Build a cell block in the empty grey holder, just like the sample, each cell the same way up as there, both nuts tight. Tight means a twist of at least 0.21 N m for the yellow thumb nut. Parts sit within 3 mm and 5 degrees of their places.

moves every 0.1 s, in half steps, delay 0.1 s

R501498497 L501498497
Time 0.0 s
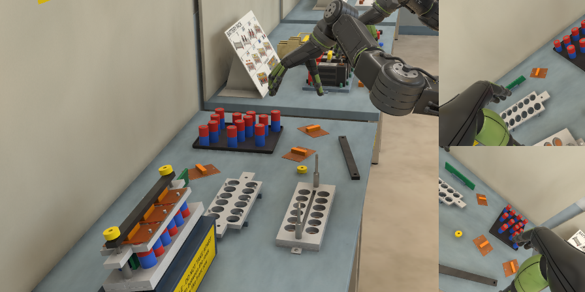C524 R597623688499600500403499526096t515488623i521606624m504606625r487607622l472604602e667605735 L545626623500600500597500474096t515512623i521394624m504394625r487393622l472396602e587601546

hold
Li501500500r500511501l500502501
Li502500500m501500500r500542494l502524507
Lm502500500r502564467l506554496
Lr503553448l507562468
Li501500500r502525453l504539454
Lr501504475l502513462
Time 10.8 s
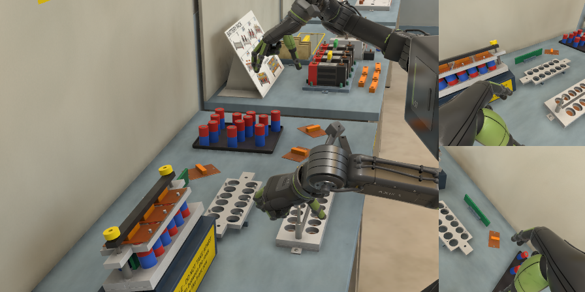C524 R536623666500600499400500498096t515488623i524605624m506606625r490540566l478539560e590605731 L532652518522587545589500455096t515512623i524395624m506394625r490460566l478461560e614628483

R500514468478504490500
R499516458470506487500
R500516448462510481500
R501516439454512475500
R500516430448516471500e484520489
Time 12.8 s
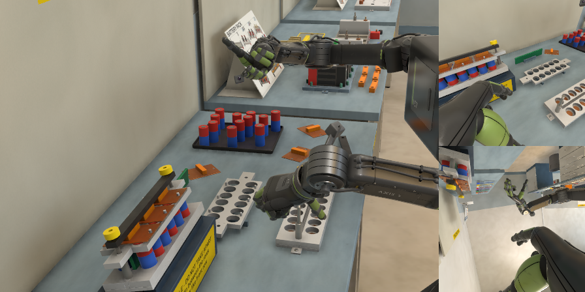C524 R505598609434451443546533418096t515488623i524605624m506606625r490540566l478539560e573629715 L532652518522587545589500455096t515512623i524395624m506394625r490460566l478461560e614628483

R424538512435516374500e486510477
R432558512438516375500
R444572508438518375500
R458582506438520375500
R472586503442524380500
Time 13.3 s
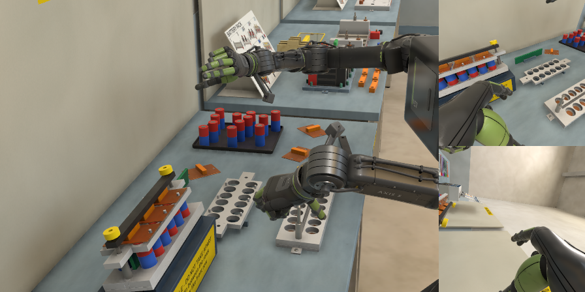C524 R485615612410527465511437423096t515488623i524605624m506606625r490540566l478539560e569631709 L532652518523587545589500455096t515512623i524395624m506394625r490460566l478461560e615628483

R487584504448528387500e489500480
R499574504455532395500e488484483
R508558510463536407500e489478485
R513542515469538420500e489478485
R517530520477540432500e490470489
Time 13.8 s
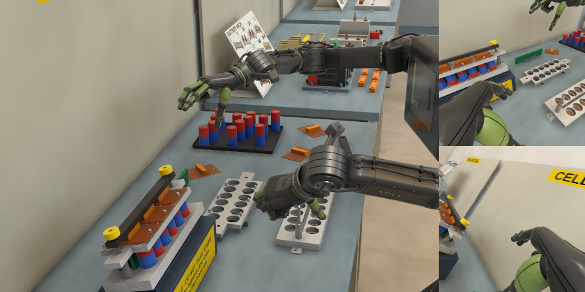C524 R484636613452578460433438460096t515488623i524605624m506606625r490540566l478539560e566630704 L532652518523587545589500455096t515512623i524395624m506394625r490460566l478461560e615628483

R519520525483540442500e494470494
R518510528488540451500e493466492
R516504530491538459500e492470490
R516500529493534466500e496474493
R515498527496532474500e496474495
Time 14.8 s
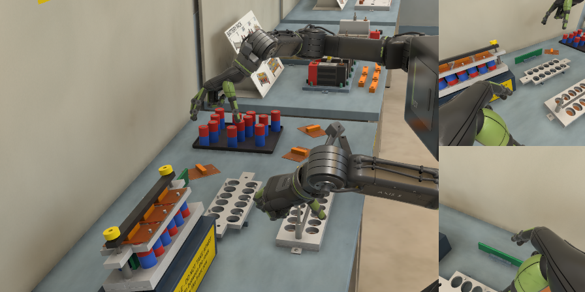C524 R493642625489590459403499525096t515488623i524605624m506606625r490540566l478539560e564617702 L532652518522587545589500455096t515512623i524395624m506394625r490460566l478461560e615628483

R504500507
hold
hold
hold
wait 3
R506496504
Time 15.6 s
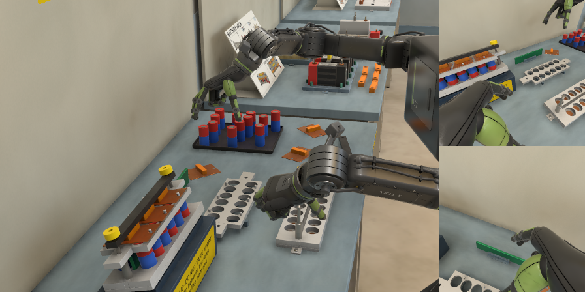C524 R493642626489591459404501528096t515488623i524605624m506606625r490540566l478539560e564616702 L532652518523587545589500455096t515512623i524395624m506394625r490460566l478461560e615627483

hold
hold
hold
R491512503t500510501i500486501m500489500
R474528504t500512501i500485501m500488500
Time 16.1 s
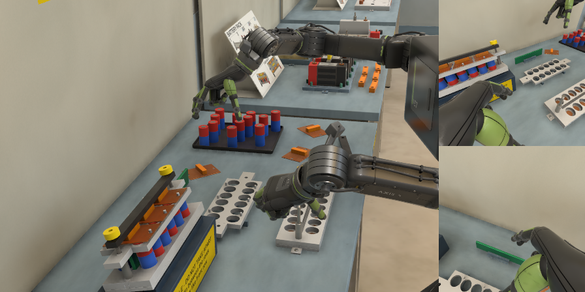C524 R493642626489590459404501528096t515488623i524605624m506606625r490540566l478539560e565616702 L532652518522587545589500455096t515512623i524395624m506394625r490460566l478461560e615627483

R454554507t500513501i500487500m500488500
R435572509t500512500i500489500m500488500
R425586510t500513500i500488500m500488500
R423590511501500502500t500512500i500488500m500488500e484536451
R425590510t500512500i500489500m500488500
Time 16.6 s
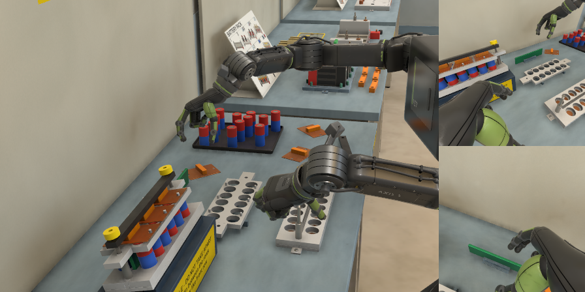C524 R477660628490591459404502528060t515509624i524582626m506585625r490540566l478539560e562623696 L532652518523587544589500455096t515512623i524395624m506394625r490460566l478461560e615627483

R430586506t500511500i500488500m500488500
R449578498t500510500i500489500m500488500
R468566492t500509500i500494500m500493500
R484544489t500503500i500497500m500495500
R495526491t500503500m500496500
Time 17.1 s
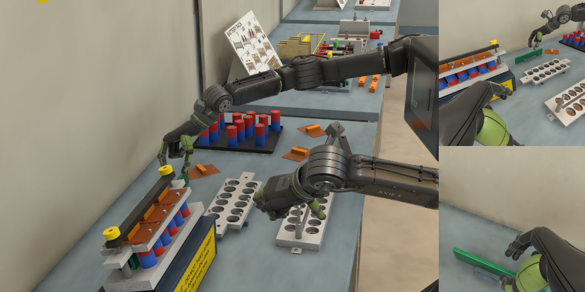C524 R463682627490591459404502528030t515524624i524567626m506570625r490540566l478539560e559633680 L532652518523587545589500455096t515512623i524395624m506394625r490460566l478461560e615627483

R501510496t500501500i500498500m500499500
Rt500508499i500496499m500496499r500501499l501500499
Rt500503499i500499499m500498499r500501500l501500500
Rt500501500i500501500m500499500
Rr500500501
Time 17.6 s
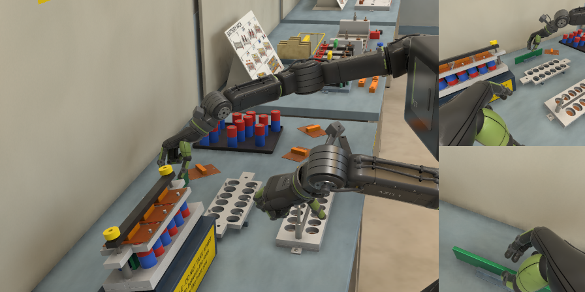C524 R462684626489591459404501528021t515529624i524564625m506565625r490540565l479539559e559635676 L532652518522587545589500455096t515512623i524395624m506394625r490460566l478461560e615627483

R503506497
R502514493
R500524487
R498530488
R501524489
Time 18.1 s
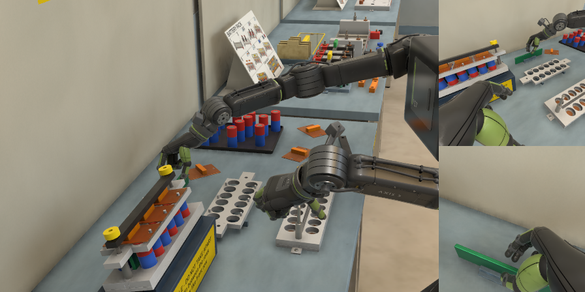C524 R462687624489591459404501528024t515527624i524566625m506566625r490540566l479539560e559636673 L532652518522587545589500455096t515512623i524395624m506394625r490460566l478461560e615627483

R503514497
hold
R503500503
hold
Rt500505500i500495500m500495500
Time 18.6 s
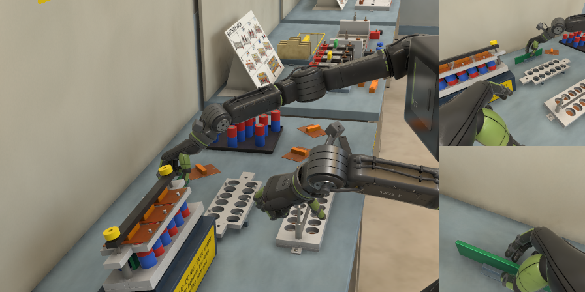C524 R461692622489591459404501528024t515527624i524566625m506566625r490540566l479539560e559638670 L532652518523587545589500455096t515512623i524395624m506394625r490460566l478461560e615627483

hold
Rt500505500i500495500m500495500
Rt500505500i500495500m500495500
Rt500504500i500495500m500495500
Rt500504500i500495500m500495500
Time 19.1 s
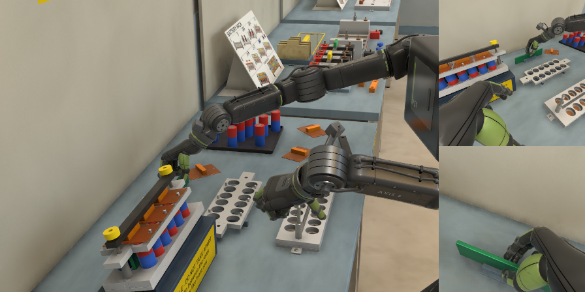C524 R461692622489591459404501528011t515533624i524560626m506559625r490540566l479539560e559638670 L532652518523587545589500455096t515512623i524395624m506394625r490460566l478461560e615627483

Rt500504500i500494500m500495500
Rt500505500i500494500m500497500
Rt500501499i500498499m500499499
Rt501511496i499496498m500495497r500500498l500500499
Rt502521492i497492496m500491495r500500497l500500497
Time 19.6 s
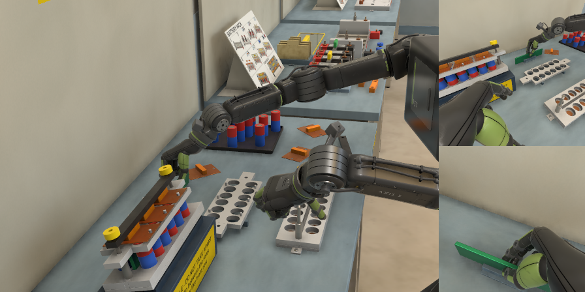C524 R461692622489591459404501528006t515535625i524555626m506556626r490540566l479539560e559638670 L532652518522587545589500455096t515512623i524395624m506394625r490460566l478461560e615627483

Rt503527489i497488495m499488494
Rt503525490r500500497l501500497
R505488503i497487495m499487494r500500497l501501497
R505480503
R511468501i497487494r500500497l500500498
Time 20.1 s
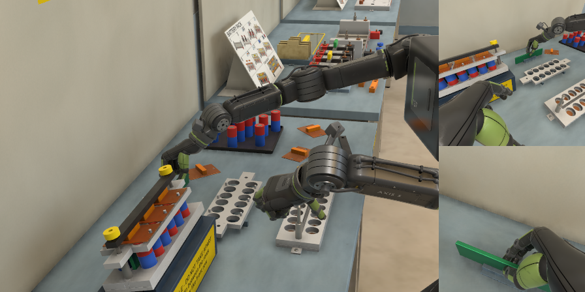C524 R461691622489591459404501528003t515537624i523555626m507555625r490540562l479540555e559638670 L532652518523587545589500455096t515512623i524395624m506394625r490460566l478461560e615628483

R522460497t503525489r500500497l500500498
R547462489e500482551
R570472483
R589482477i498488495m497488493r500501498l500501498
R599486474
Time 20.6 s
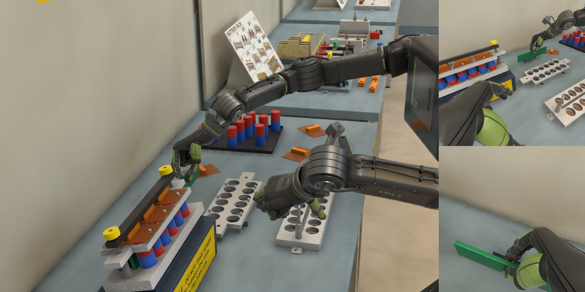C524 R472683619488591460404500528002t515537624i523554625m508555625r490540558l479540553e560634682 L532652518522587545589500455096t515512623i524395624m506394625r490460566l478461560e615627483

R603488472e509500539
R603490472r499501499l500501499e508498531
R602488471e507502521
R602488471e507506515
R603488472r500502499e504506505
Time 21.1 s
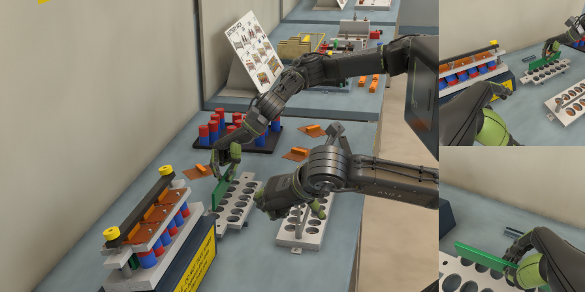C524 R499680611488591459404500528002t515537624i525554625m507555625r490541556l478542551e563635693 L532652518523587545589500455096t515512623i524395624m506394625r490460566l478461560e615628483

R601488473e501502502
R600488471
R600488471
R602488471502500499500
R600490471e491508467
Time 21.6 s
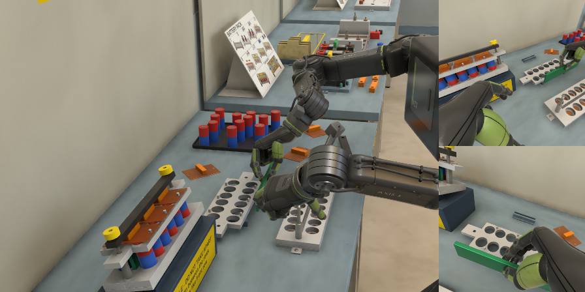C524 R526677604488590459404500529002t515537624i525554625m507555625r490543556l478542551e563637694 L532652518523587545589500455096t515512623i524395624m506394625r490460566l478461560e614628483

R600496471e491508459
R592504474500498500500e493514458
R573518480e498522461
R551530488500500500500e501526472
R528534495
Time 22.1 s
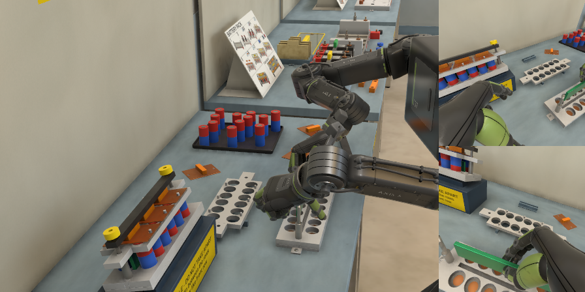C524 R547678597488591459404500528002t515537624i525554625m507555625r490543556l478542551e561640684 L532652518523587545589500455096t515512623i524395624m506394625r490460566l478461560e614628483

R510528499
R503516501
Rt504525489
R503500501
hold
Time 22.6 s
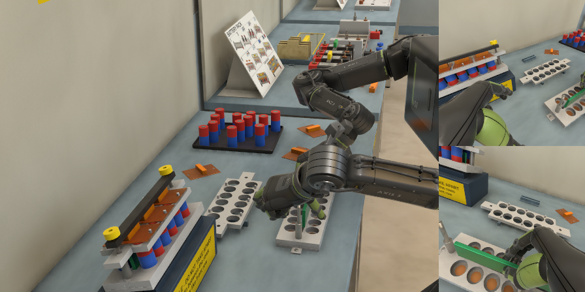C524 R551685596488591460404500528002t515537624i525554625m507555625r490543556l478542551e562644683 L532652518523587545589500455096t515512623i524395624m506394625r490460566l478461560e614628483

hold
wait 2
R499496503502500499500
R499496503504502499500
R499496503506502498500
R499496503506502498500
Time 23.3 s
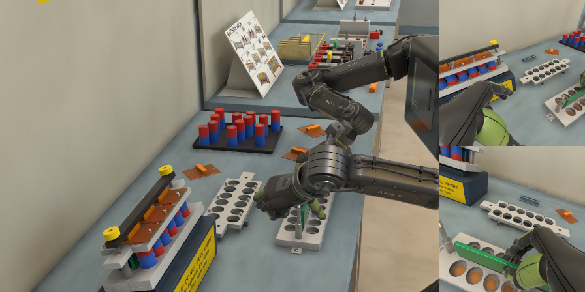C524 R550685596488591461404500529002t515537624i525554625m507555625r490543556l478542551e562644682 L532652518523587545589500455096t515512623i524395624m506394625r490460566l478461560e614628483

R499496503506502498500
R498496501506500498500
hold
R501500502
R503504503
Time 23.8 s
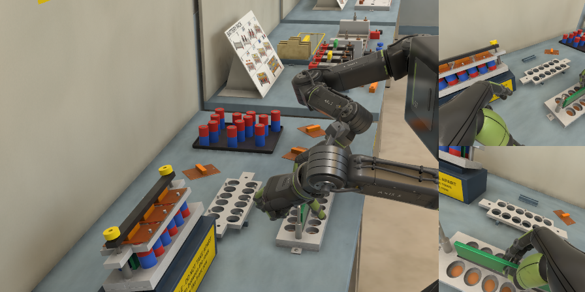C524 R549685596490593466404500530002t515537624i525554625m507555625r490543556l478542551e561643680 L532652518523587545589500455096t515512623i524395624m506394625r490460566l478461560e614628483

R501504504
R501504504
R503504501
R503504501
R501504497
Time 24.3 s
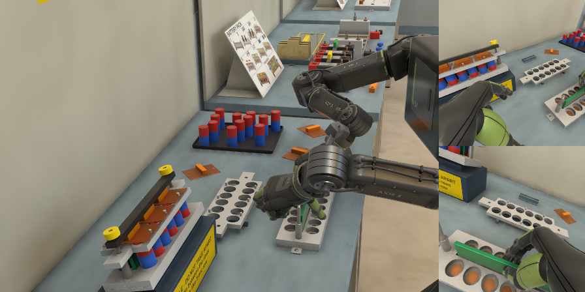C524 R549687596490593465404500530002t515537624i525554625m507555625r490543556l478542551e562644680 L532652518523587545589500455096t515512623i524395624m506394625r490460566l478461560e614628483

R501504496498500501500
R501506497496500501500t505525489m498487493
R503508503494500502500
R503512508494500502500e504506511
R503514508494500502500e504506511
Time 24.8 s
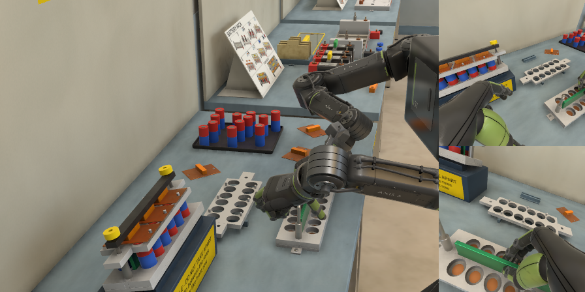C524 R549689595489592463404500530002t516537624i525554625m505555625r490543556l478542551e563646680 L532652518522587545589500455096t515512623i524395624m506394625r490460566l478461560e614628483

R504508505e503504503
hold
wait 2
R501498502t502513495i498494497m501494497
Rt500499500i500499500m500499500
Rt500498500i500502500m500502500
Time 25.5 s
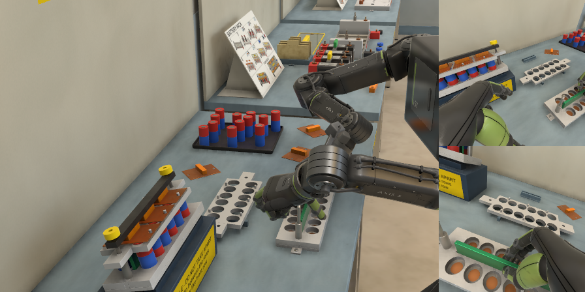C524 R550691596488591461404500530003t516537624i525555625m505555625r490543556l478542551e563647682 L532652518523587545589500455096t515512623i524395624m506394625r490460566l478461560e614628483

Rt500496500i500504500m499504500
Rt500494500i500510500m500509500r500499502l500499501
Rt500494500i499508500r500497503l501498505
Rt499497500m501505500r500499505l500499504
Ri499501500m501501500r500499503l501498504
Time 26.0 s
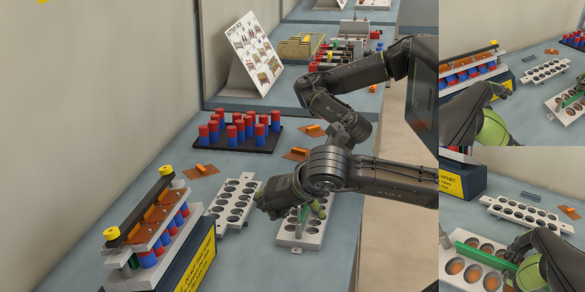C524 R549691596488591461404500530018t516530624i525563625m505563625r490542557l478540552e563647682 L532652518523587545589500455096t515512623i524395624m506394625r490460566l478461560e614628483

Rm501500500r500501505l500499505
Rr500499505
Rr500499505
hold
R503492501
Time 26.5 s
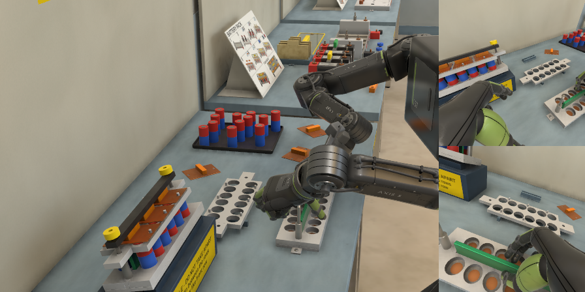C524 R549691596488591461404500530020t515529624i524564625m506564625r490540565l478539559e563647682 L532652518522587545589500455096t515512623i524395624m506394625r490460566l478461560e614628483

R503482501
R503462501
R501440504
R501420502e485458492
R501410502e484452490
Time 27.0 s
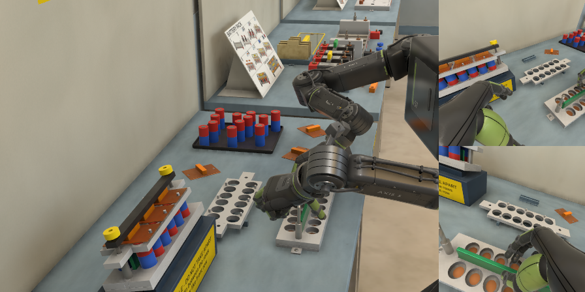C524 R549685596488591461405500530020t515530624i524564625m506564625r490540566l478539559e562644682 L532652518523587545589500455096t515512623i524395624m506394625r490460566l478461560e614628483

R503420501e488458489
R503442501e491468492
R503466501
hold
hold
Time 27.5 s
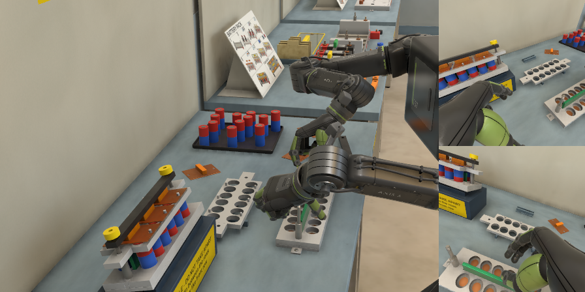C524 R550666596488591461404500530020t515530624i524564625m506564625r490540566l478539559e559634680 L532652518523587545589500455096t515512623i524395624m506394625r490460566l478461560e614628483

hold
hold
B499499501
B493494508
B481485521
B469475534
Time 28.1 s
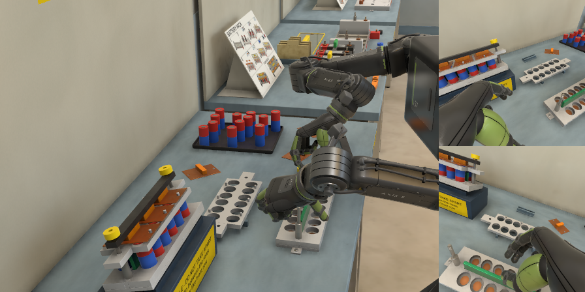C524 R551666595489592461404501528020t515530624i524564625m506564625r490540566l478539559e560634680 L534653517522586545590499457096t515512623i524395624m506394625r490460566l478461560e617628484

B463470541
B463469541
B468474535
B479483522
B492494509
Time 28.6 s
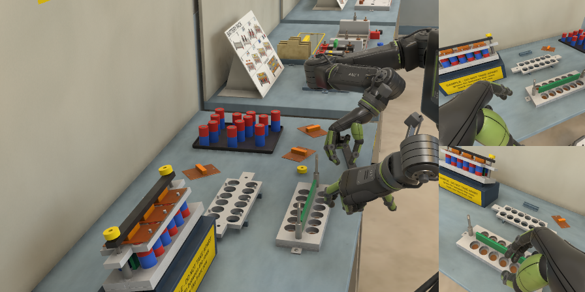C524 R574665600494591459401500515020t515530624i524564625m506564625r490540566l478539559e568634683 L568651520515587547595500470096t515512623i524395624m506394625r490460566l478461560e652628496

hold
hold
hold
hold
hold
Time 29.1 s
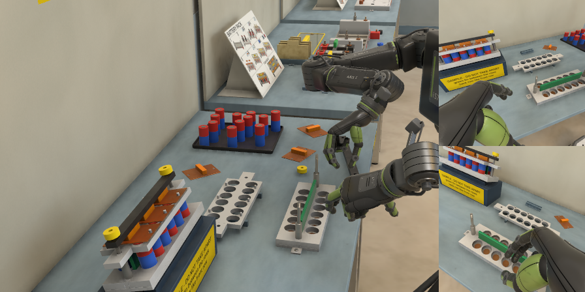C524 R572666598495592460401501514020t515530624i524564625m506564625r490540566l478539559e569634683 L567653518515586548595500470096t515512623i524395624m506394625r490460566l478461560e655628498

hold
hold
hold
hold
Rt500492500i500508500m500508500 L497494518504496494500t500492501i500511501m500508500
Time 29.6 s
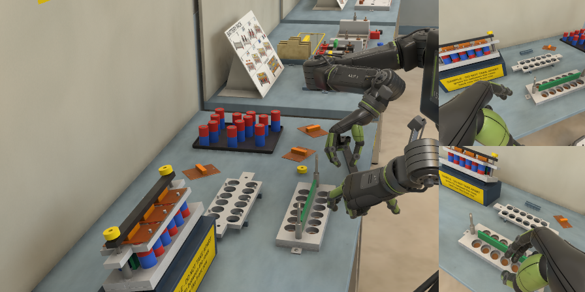C524 R573666599495591460401500514020t515530624i524564625m506564625r490540566l478539559e569634683 L568652519515587548595500470096t515512623i524395624m506394625r490460566l478461560e655628498

Rt500491500i500509500m500509500 L490492539509490489500t500488501i500515501m500512500
L478492568517484482500t500488501i500514500m500512500
L468490588525478473500t500488500i500511500m500512500
R501496502 L462490601530474469500t500487500i500512500m500512500
R499496504t500497500i500503500m500503500 L462490607531472467500t500487500i500511500m500512500
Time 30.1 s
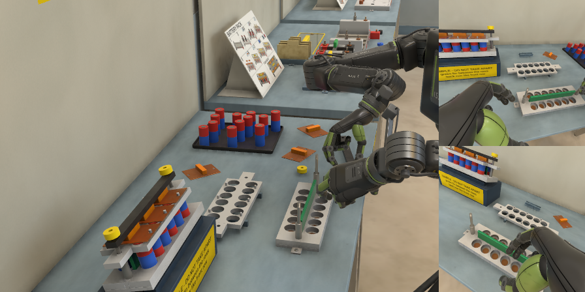C524 R573666599495591460401500514037t515521624i524573625m506573626r490540566l478539559e569634683 L562650535521575563598487483071t515497624i524413625m506409625r490460566l478461560e650629499

R496498518502500499500 L464488607531472467500t500489500i500505500m500511500
R488498540504500499500 L466488606531472467500t500496500i500503500m500505500e459510516
R473500572506500500500 L466488608531470467500t500497500m500504500e459504516
R459500600510500499500 L465488611529470467500i500503500
R453500614512500498500 L465490611529472467500t500492499i500505499m500505499r500499498l501500498
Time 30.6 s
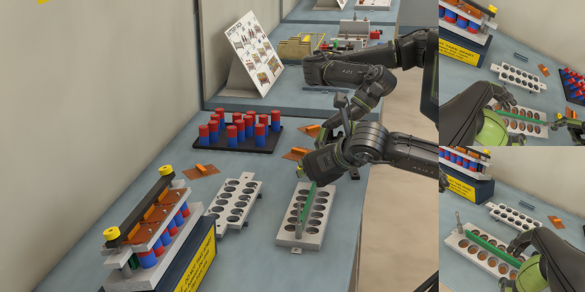C524 R568666610495593464401500514042t515518624i524576625m506575626r490540566l478539559e569633692 L552647564520546587591459500048t515485624i524422625m506422625r490460566l478461560e638632503

R452502617512500498500e534482622 L467492610531472467500t500498500i500502500m500502500r500500499l500500499
R452502617512500498500e545478622 L468490607531470467500t500501500i500499500m501500500r500499500
R452500617512500498500e555478615 L467488606531470467500t500503500r500500501l500500501
R452502617512500498500e562478606 L469490605532472468500t500502500
R450502617513500500500 L472492600529474472500m500499500
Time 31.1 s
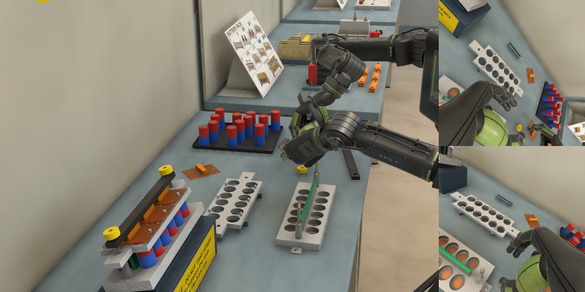C524 R555667642497597474401500514043t515518624i524576625m506576626r490540566l478539559e580629725 L541644594505514599574433506045t515483624i524423625m507423625r490460566l478461559e625635511

R450502617513500500500 L478492575520480477500
R450502617512502498500 L486494547514486485500
R452502615512502498500 L494496521508492493500
R453502612513500500500
R453506612513500500500
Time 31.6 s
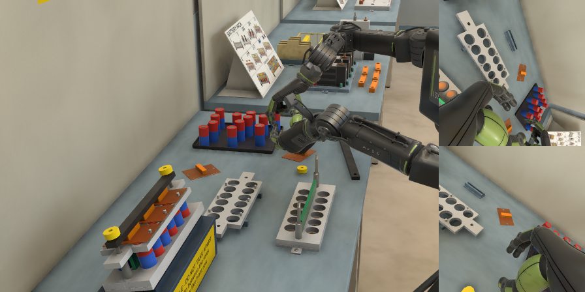C524 R542668671498599484401500515043t515518624i524576625m506576626r490540566l478539559e598625746 L536642609493500600562422504046t515484624i524423625m507423625r490460566l479461560e616637517

R451510613515500499500
R451514613515500499500
R454516610513500500500e529490518
R461522593510500499500
R471524571508502499500
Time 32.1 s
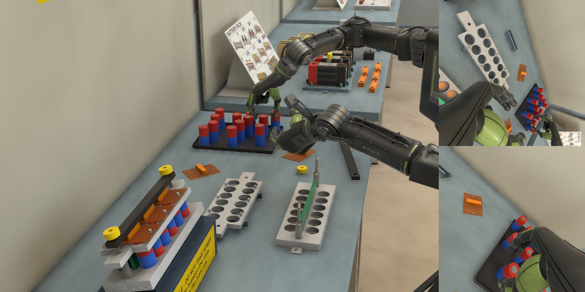C524 R528673705499600497401500514043t515518624i524576625m506576626r490540566l478539559e610623754 L536642609493500600562421504046t515484624i524423625m507423625r490460566l479461560e616637517

R486526540
R496520514503500501500
R500510500
hold
hold
